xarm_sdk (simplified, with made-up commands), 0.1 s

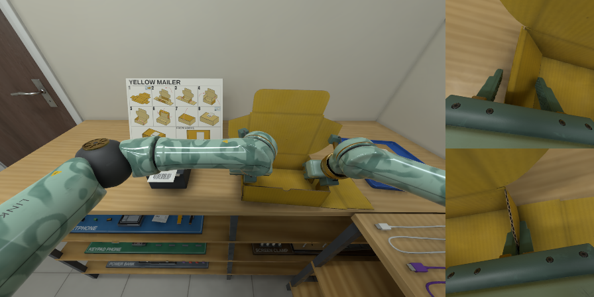R 566 -304 18, 53 -2 -85, -3 -100 0, 2. L 559 -82 45, 55 -7 -83, -8 -100 4, 60. Base. Head 0 37. Camera 207 1 411, 80 0 -60, 0 -100 0
right.set_servo_cartesian([565.5, -303.6, 18.1, -179.9, -31.7, -1.9])
right.set_gripper_position(19)
left.set_servo_cartesian([558.7, -81.6, 45.1, 177.4, -33.5, -2.9])
left.set_gripper_position(462)
base.move(0.0, 0.0, 0.0)
head.move(-0.1, 37.2)

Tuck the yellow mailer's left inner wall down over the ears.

right.set_servo_cartesian([566.1, -305.2, 5.7, -180.1, -31.3, -1.8])
right.set_gripper_position(3)
left.set_servo_cartesian([561.6, -81.1, 37.9, 179.6, -30.9, -3.1])
left.set_gripper_position(460)
base.move(-0.1, 0.0, 0.0)
